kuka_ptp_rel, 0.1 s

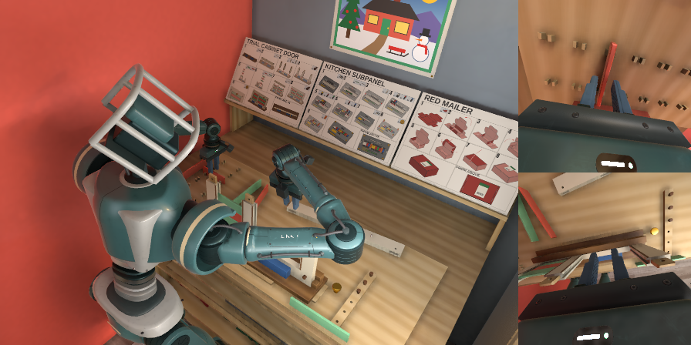R joints 101 59 -85 126 90 -93 -115, 401 -218 287, 24 0 -97, 3 -100 1, 24. L joints 75 37 -88 61 83 -78 -65, 576 300 67, 0 0 -100, -100 -1 0, 26. Torso joints 431. Base. Camera -441 -744 1154, 63 49 -61, 63 -77 3

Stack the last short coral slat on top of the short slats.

L: PTP_REL {A1 -0.50, A2 -0.48, A3 0.02, A4 -0.83, A5 -0.14, A6 0.50, A7 -0.30}
